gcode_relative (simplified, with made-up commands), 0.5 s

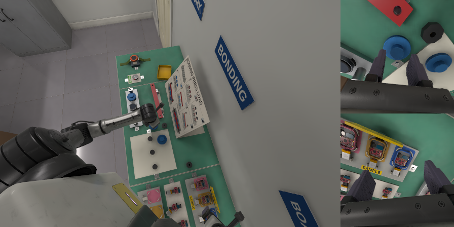R 160 -264 117, 18 -6 -98, -7 -100 5, 94. L 318 281 49, 0 0 -100, -12 -99 0, 42. Base. Head 41 69. Camera 202 37 845, 27 24 -93, 65 -76 0

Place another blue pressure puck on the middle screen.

T2 G91 G1 X0.3 Y0.3 Z-19.2
